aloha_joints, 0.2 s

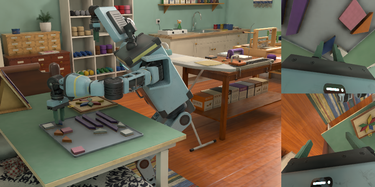R joints 52 128 17 108 140 -110 26, 293 -403 1196, 0 0 -100, 0 100 0, 110. L joints 116 39 -82 76 85 -94 -13, 618 285 858, 0 0 -100, 75 66 0, 30. Torso joints 339. Base. Camera 646 1889 1455, -28 -92 -28, -96 29 -1
[2.030, 0.688, -1.425, 1.322, 1.477, -1.633, -0.226, 0.27, 0.900, 2.233, 0.295, 1.884, 2.436, -1.912, 0.454, 1.00, 0.339, 0.000, 0.000, 0.000]

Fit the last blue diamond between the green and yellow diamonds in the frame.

[2.055, 0.689, -1.409, 1.377, 1.493, -1.673, -0.216, 0.24, 0.901, 2.233, 0.295, 1.884, 2.435, -1.912, 0.454, 1.00, 0.339, 0.000, 0.000, 0.000]
